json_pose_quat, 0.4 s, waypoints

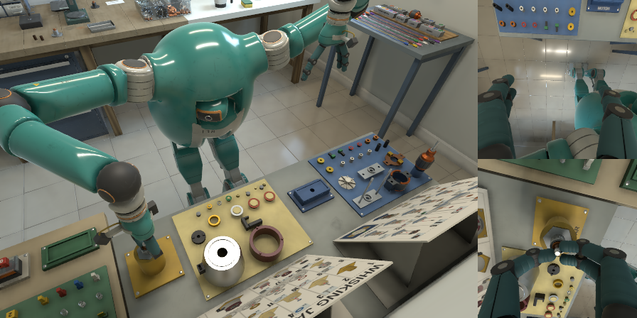R 486 -339 96, 0 -1 -100, -96 -27 0, 3, tips 0 -10 128, 12 10 129, -12 10 131. L 258 314 274, 0 0 -100, 0 -100 0, 126, tips 0 75 145, 12 -74 147, -12 -74 147. Base. Camera 849 -295 709, -61 32 -72, 46 89 1
{"right": {"position": [0.486, -0.339, 0.096], "rotation": [0.003, 0.797, -0.604, 0.003], "gripper": 0.003, "thumb": [0.000, -0.010, 0.128], "index": [0.012, 0.010, 0.129], "middle": [-0.012, 0.010, 0.131]}, "left": {"position": [0.258, 0.314, 0.274], "rotation": [0.000, -1.000, -0.001, 0.002], "gripper": 0.126, "thumb": [0.000, 0.075, 0.145], "index": [0.012, -0.074, 0.147], "middle": [-0.012, -0.074, 0.147]}, "base": [0.000, 0.000, 0.000]}

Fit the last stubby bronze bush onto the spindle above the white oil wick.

{"right": {"position": [0.484, -0.339, 0.081], "rotation": [0.005, 0.797, -0.604, 0.000], "gripper": 0.004, "thumb": [0.000, -0.011, 0.129], "index": [0.012, 0.012, 0.131], "middle": [-0.012, 0.008, 0.130]}, "left": {"position": [0.259, 0.314, 0.274]}}
